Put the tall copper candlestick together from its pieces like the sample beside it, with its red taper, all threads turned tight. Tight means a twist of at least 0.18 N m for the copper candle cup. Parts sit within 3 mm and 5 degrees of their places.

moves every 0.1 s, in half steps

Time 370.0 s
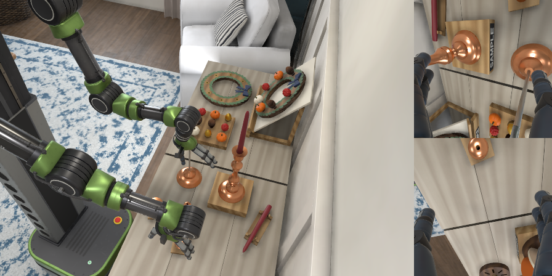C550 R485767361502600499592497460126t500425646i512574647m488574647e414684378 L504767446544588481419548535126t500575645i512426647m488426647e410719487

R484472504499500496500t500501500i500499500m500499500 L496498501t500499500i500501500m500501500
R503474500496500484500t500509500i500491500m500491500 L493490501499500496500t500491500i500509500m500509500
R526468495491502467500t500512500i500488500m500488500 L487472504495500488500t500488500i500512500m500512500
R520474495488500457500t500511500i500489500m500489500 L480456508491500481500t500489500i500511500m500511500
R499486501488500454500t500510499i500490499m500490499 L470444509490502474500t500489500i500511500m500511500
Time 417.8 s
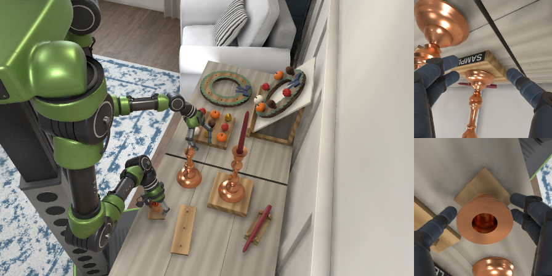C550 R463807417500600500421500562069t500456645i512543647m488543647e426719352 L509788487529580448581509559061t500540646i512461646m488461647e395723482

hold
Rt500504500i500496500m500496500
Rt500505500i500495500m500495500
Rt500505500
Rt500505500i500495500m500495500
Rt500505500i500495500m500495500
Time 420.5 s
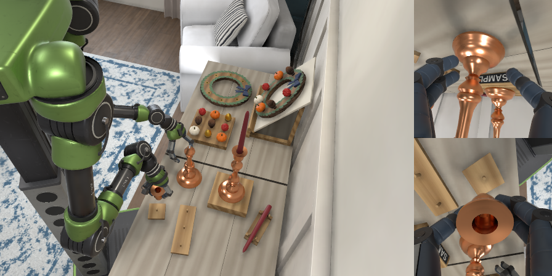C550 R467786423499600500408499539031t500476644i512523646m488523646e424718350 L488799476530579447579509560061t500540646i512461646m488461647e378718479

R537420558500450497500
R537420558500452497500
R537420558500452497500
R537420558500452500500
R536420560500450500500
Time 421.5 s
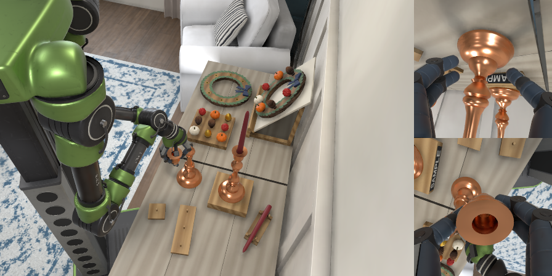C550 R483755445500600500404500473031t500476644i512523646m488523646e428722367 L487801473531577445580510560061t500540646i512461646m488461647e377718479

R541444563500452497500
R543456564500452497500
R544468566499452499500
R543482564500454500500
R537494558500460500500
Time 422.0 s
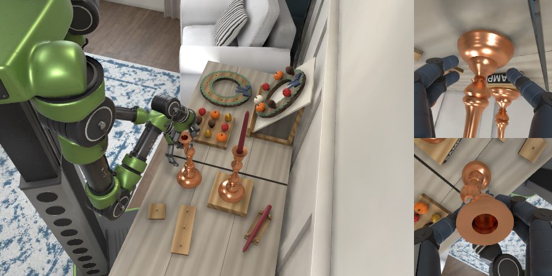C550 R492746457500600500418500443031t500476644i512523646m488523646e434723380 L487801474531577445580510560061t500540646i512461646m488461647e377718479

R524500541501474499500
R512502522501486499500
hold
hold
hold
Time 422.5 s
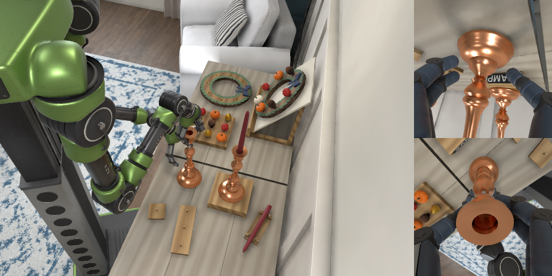C550 R496746462501600501425501434031t500476644i512523646m488523646e437723384 L487801473531577445580510560061t500540646i512461646m488461647e377718479

hold
R497514503496500501500 L510510488
R498526504493500504500 L525516468497500500500
R498534504493500504500 L539524451
R497534503 L543526447
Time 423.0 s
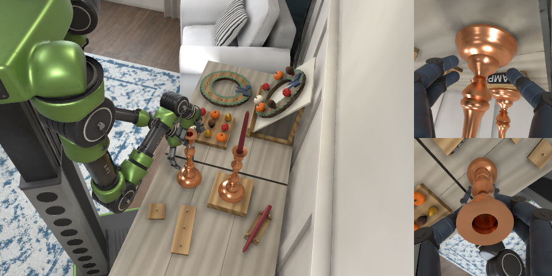C550 R496749462499600498425498434031t500476644i512523646m488523646e437723385 L490802469531577444580511560061t500540646i512461646m488461647e380719483

R497530503 L533532456
R496526501500502500500 L519534474
R496518501500516500500 L507536490
R496512501500532500500 L500534500
R496506501500544500500 L498526504
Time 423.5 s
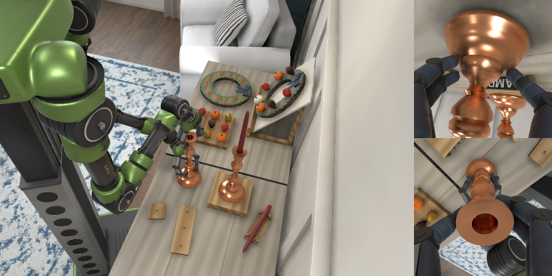C550 R496753462499600498421497439031t500476644i512523646m488523646e437723384 L495808463532577444580511560063t500540645i512459646m488461647e386721486

R497506503497550500500 L494520505500500500500
R497504503497554500500 Li500504501
R497504503499552501500 Li500503501m500501500
R497504503500538500500 Lt500495500i500505501m500503500
R497504503500522500500 Lt500494500i500506501m500505500
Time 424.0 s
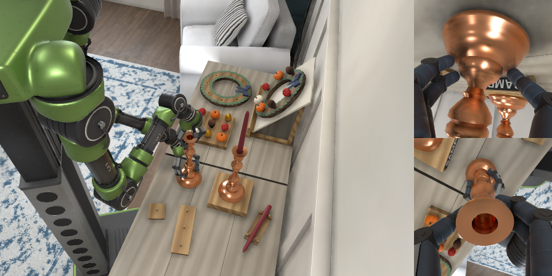C550 R496753462498600498405497468031t500476644i512523646m488523646e438723387 L496809463532576443579511560065t500541645i512456646m488462647e387721486

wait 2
Lt500494499
hold
Rt500513497i500489497m500489497 Lt500496500i500506501m500500499
Rt500504499i500496499m500496499 Li500505501m500499500
Rt500499500i500501500m500501500 Lt500497500
Rt500498500i500502500m500502500
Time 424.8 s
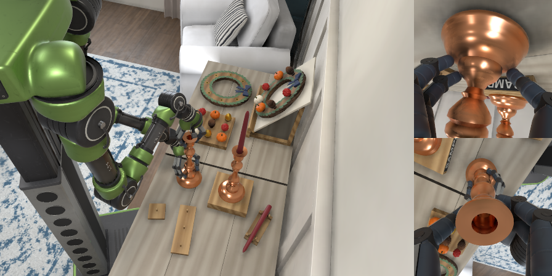C550 R496753462498600498404497472033t500474645i512524646m488524646e438723388 L496809463532576443580511560063t500540645i512455646m488464647e387721486

Rt500497500i500503500m500503500
R497504503t500496500i500504500m500504500
Rt500487500i500513500m500513500 Lt500496500
Rt500486501i500515500m500515500
Ri500512500
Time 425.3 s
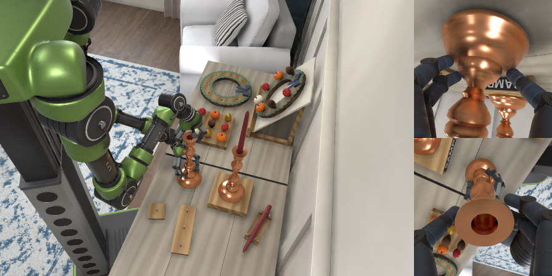C550 R496754462498600498404497472060t500461645i512538647m488537647e438723388 L496809463532576443580511560063t500540645i512455646m488464647e387721486

hold
hold
Rt500499500
R497496503
R497470503 L493518507
R496440501
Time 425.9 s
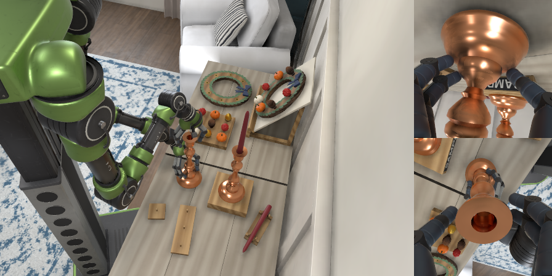C550 R496751462498600498404497472067t500458646i512541647m488541646e438723388 L496809463532576443580511560063t500540645i512455646m488464647e387721486

R492430500 L493520507
R486440497
R472466485
R460486471
R455500449499496501500
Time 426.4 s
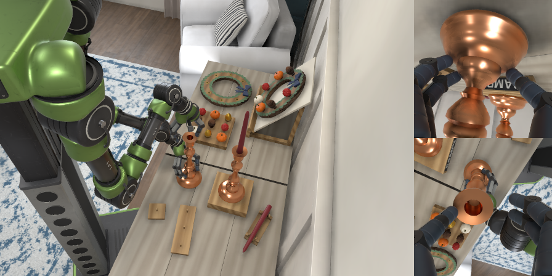C550 R492742460498600498404497472067t500458646i512541647m488541646e438723388 L496809463532576443580511560063t500539645i512454646m488463647e387721486

R453508434499492501500
R436508451499488501500 Lt500498500
R420508484500488500500
R426508532499488501500
R456508570499488501500 Lt500497500i500507501
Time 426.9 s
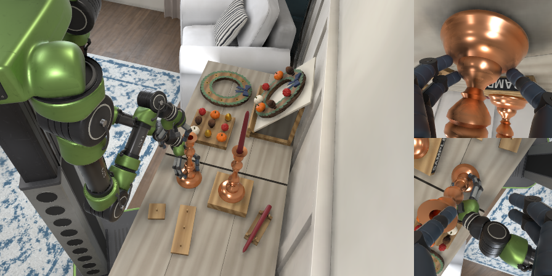C550 R479742454499600498406498465068t500457645i512541647m488541646e433723378 L496809463532576443579511560064t500540645i512454646m488464647e388721486

R509508581499486501500t500502500 Lt500496500i500508501m500502500
R557508567499486501500 Lt500495500
R581508518500486503500
R579508468500486503500 L491518505
R541508427500486503500
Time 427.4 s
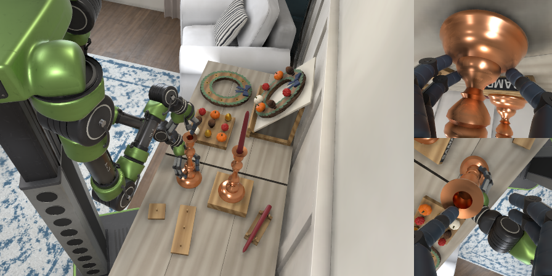C550 R488743461499600498410498457065t500459645i512541647m488541646e437723386 L496809463532576443579511560063t500539645i512453646m488464647e388721486

R495508409499486501500
R445508434499486501500t500499501 Lt500497500
R419508474497486500500 Lm500501500
R427508530497488500500
R456508570497488503500
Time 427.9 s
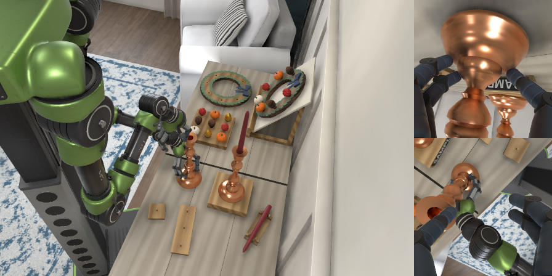C550 R480743452500600498414499448068t500456646i512541647m488541646e431723374 L496809463532576444579511560064t500540645i512454646m488464647e387721486

R508508582497488503500
R555508566498486504500
R579508517500486503500
R579510468500484503500t500501500
R541510427499486501500
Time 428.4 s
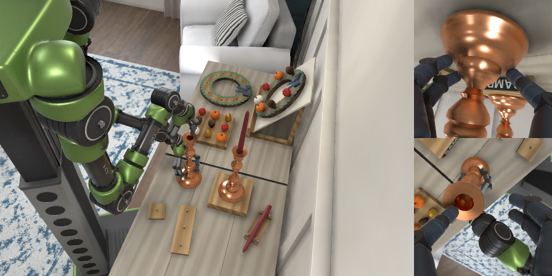C550 R491743458499600498419498441067t500458646i512541647m488541646e436723383 L496809463532576443579511560064t500539645i512453646m488464647e388721486

R497510411499486501500
R448508434499486501500
R419508477497488500500t500499500
R426508532496492501500
R453508576t500501500
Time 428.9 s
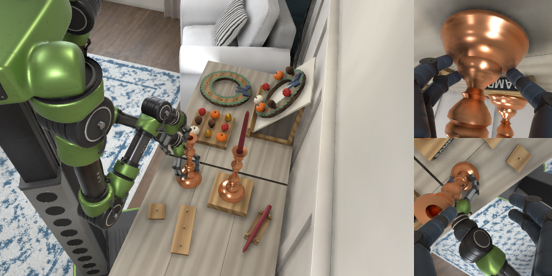C550 R482743450500600498424499435068t500456645i512541647m488541646e430723372 L496809463532576444579511560064t500540645i512454646m488464647e387721486

R506508587
R552508572
R576508520t500502500
R576508471500498503500
R540510428t500499501
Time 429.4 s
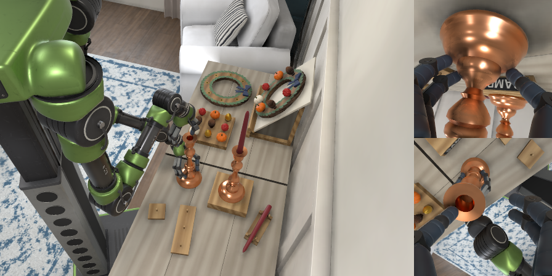C550 R491743457499600497425498434066t500458645i512541647m488541646e435723382 L496809463532576443579511560064t500539645i512453646m488464647e388721486

R494508413
R443508438
R414508481
R424508535
R453508576
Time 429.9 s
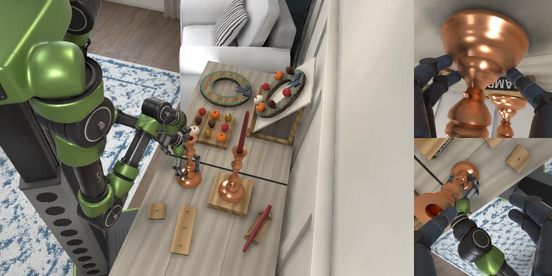C550 R482743450500600498425499434068t500456646i512541647m488541646e429723372 L496809463532576443579511560064t500540645i512454646m488464647e388721486

R506508587
R549508571
R567508523
R563510477t500501500
R543510461t500498500
